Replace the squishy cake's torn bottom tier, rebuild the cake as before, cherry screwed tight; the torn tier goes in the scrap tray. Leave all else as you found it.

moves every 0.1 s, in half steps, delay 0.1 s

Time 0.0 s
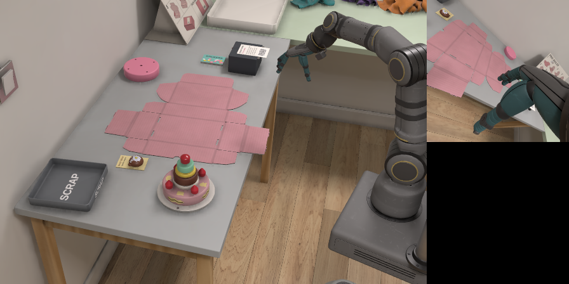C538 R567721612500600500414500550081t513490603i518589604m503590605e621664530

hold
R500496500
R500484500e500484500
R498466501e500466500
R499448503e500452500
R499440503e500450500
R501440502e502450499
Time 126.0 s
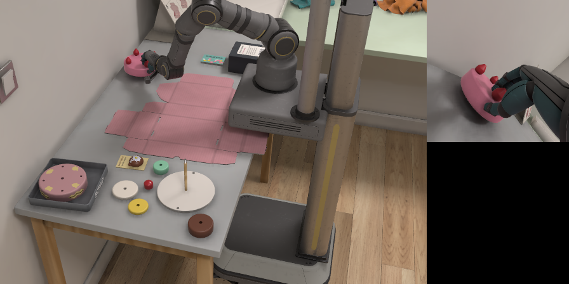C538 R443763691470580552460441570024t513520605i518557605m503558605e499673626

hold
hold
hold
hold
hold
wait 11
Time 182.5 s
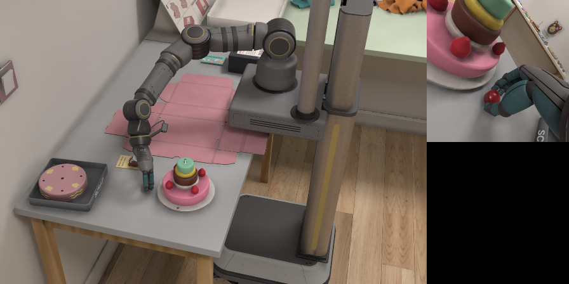C538 R458774544500600500518500402024t512521605i518557606m504557605e491706633

Rt501514496i499491497m500497498
Rt501513497
R501494502t501513497i500490497m500496499
R504474503500496500500t502513497e498494505
R507448501500492500500e499484507
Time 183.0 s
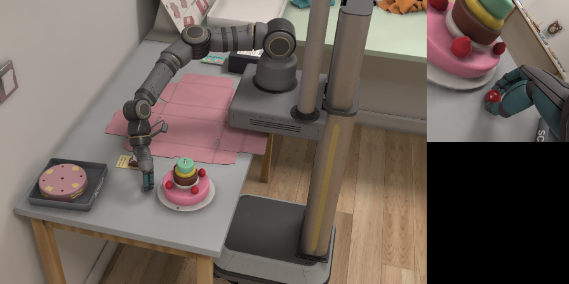C538 R458773544500600500518500402021t512522604i518556605m503556605e491705633

R515416499500482500500
R523392498500474500500
R530382497500466500500
R533378495500464500500
R544384494500462500500
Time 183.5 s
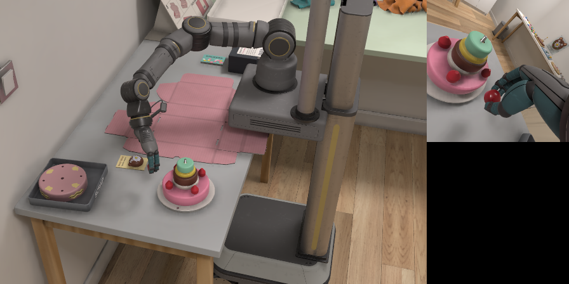C538 R463751543500600500537500407021t513522604i518556605m503556605e491697633

R560400491499462498500e505466482
R585434487499462498500e503482492
R601470484499464498500
R593498486500468500500
R568512489500476500500
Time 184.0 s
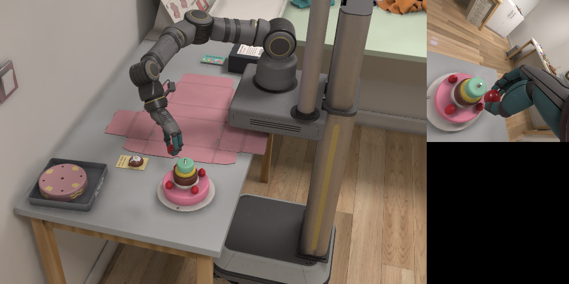C538 R481737539500600500562500421021t513522604i518556605m503556605e492692631

R538512495500486500500
hold
hold
hold
R499506503t501516495i499490497
R497514504t502518495i499488497m500496499
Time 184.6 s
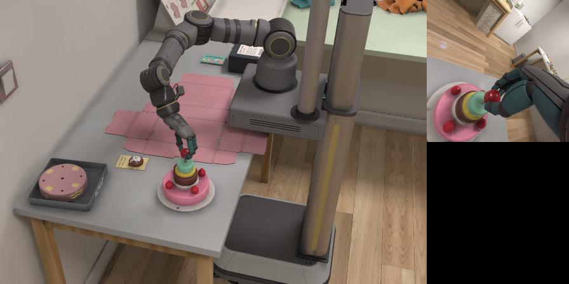C538 R486739539500600500567500425021t513522604i518556605m503556605e492692630

R497520504t502518494
R499522503t502519494i499487496m500494498
R501516502
R501510502500506500500
R501502502500538500500
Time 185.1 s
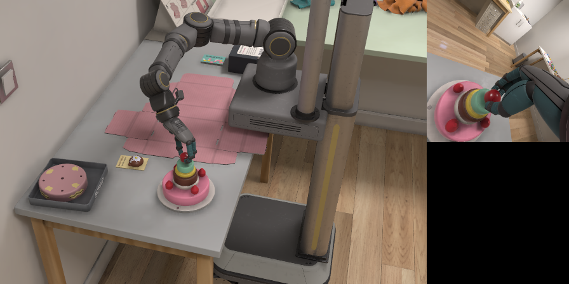C538 R486743539500600500566500425020t513523604i517555605m503555605e492694630

R501500502500576500500e507454556
R501498502500604500500
R501498502497612499500
R503500501497612499500
R503500501497606499500
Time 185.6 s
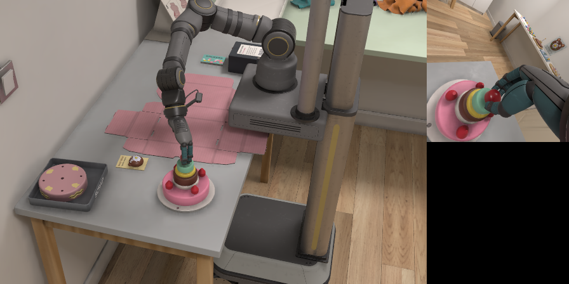C538 R486744539499600501510501400020t513523604i517556605m503555605e498674638

R501498502497574499500
Re544448472
R498496501
R499496503500502500500
hold
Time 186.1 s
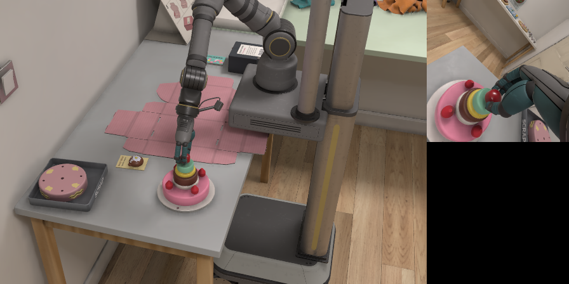C538 R486744539500600500469500405020t512523604i517556605m503555605e508660632

hold
R498496501t501514496i500490497m501496499
R497498499t500505499i500497499m500499499
R496498497t500499500i500501500m500501500
R495500494t500499500i500502500
R494500492t500499500i500502500m500502500
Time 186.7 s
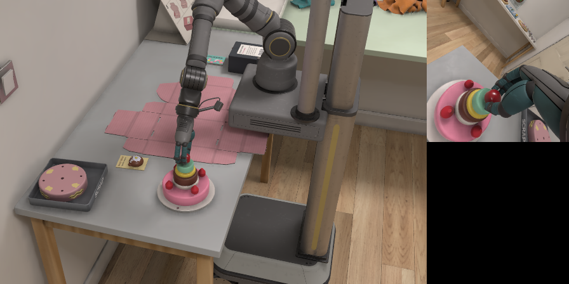C538 R486744538500600500469500405023t512520605i518556605m503556605e507660631

R497502488t500500499i500503500m500503500
R506502479t500497499i500506500m500506500
R515500471t500497499i500506500m500507500
R512500461i500505500
R498500459
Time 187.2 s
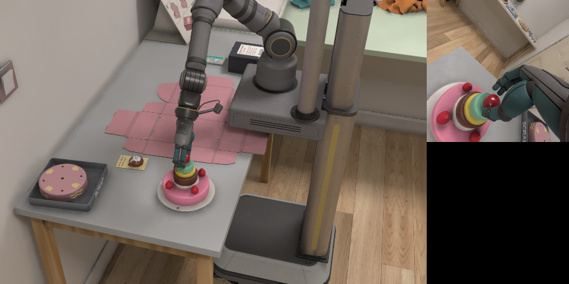C538 R487744534500600500468500405041t512509604i518563605m503562605e507661627

R477500467t501506500
R463500483t498509500
R458500505t494509500
R461500526t492506500
R477502540t490500500
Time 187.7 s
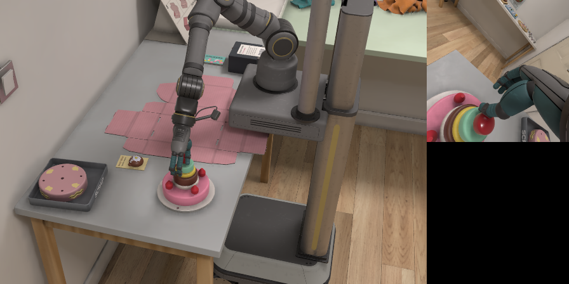C538 R482744529500600500468500405031t519520604i518564605m503564605e504665625

R498502546t491494500
R522502536t494492501m500501501
R535500521t498491501
R539498499t501492501e513484494
R535498481t505494501e506494481
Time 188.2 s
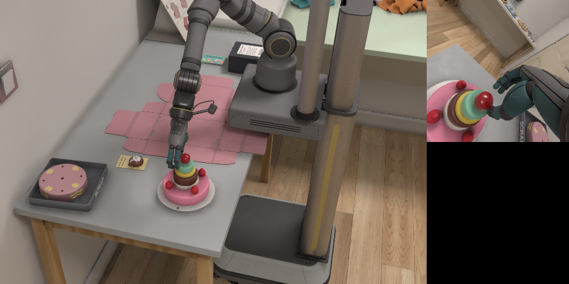C538 R483745536500600500468500405037t505515604i518564605m503565606e507661629

R519498466t507497501e498506474
R501498462t509503501
R480498468t508508501
R465498479t504513500
R458500500t498516500
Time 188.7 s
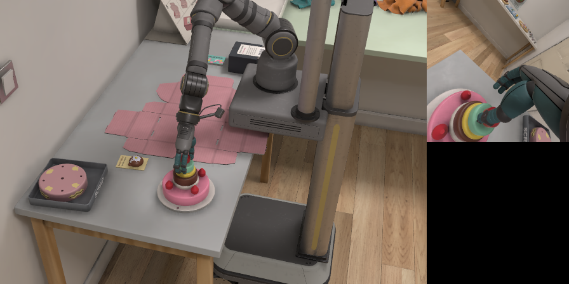C538 R486744529500600500469500405049t519503605i518564605m503565606e505664625

R461500521t496514499
R474500537t491509499
R493502546t491500500
R518502542t489493501
R536502533t491488502
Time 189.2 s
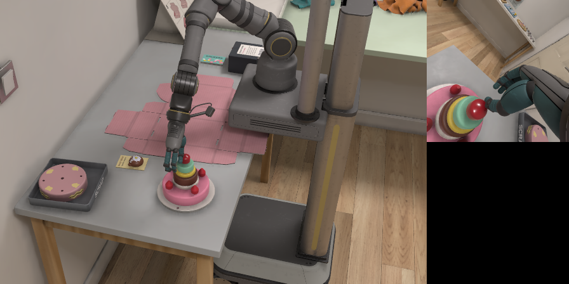C538 R480744534500600500468500405024t514528602i518564605m503565606e505664630

R538500524t496485502
R528498517t501486502
R514498511t504490501
Rt505497501
Rt505501500
